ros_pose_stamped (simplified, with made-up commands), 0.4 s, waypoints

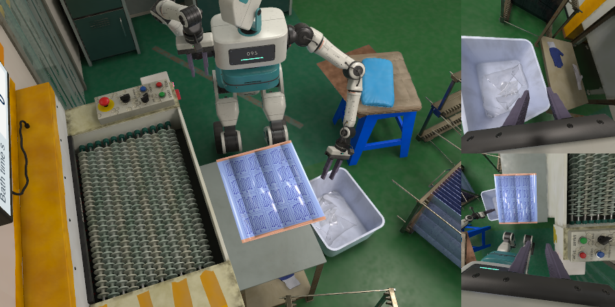R 377 -227 1157, 0 0 -100, 0 -100 0, 39. L 456 338 386, 45 -39 -80, 15 -85 50, 46. Camera 1590 -163 2361, -56 1 -83, 10 99 -6
right_pose: {position: {x: 0.3774, y: -0.2273, z: 1.1568}, orientation: {x: -1.000, y: 0.000, z: 0.000, w: 0.000}}
right_gripper: {position: 0.0388}
left_pose: {position: {x: 0.4561, y: 0.3377, z: 0.3863}, orientation: {x: 0.941, y: 0.130, z: 0.206, w: 0.237}}
left_gripper: {position: 0.0463}

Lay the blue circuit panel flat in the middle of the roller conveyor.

right_pose: {position: {x: 0.3773, y: -0.2272, z: 1.1569}, orientation: {x: -1.000, y: 0.000, z: 0.000, w: 0.000}}
left_pose: {position: {x: 0.4114, y: 0.2990, z: 0.4268}, orientation: {x: 0.884, y: 0.183, z: 0.243, w: 0.356}}
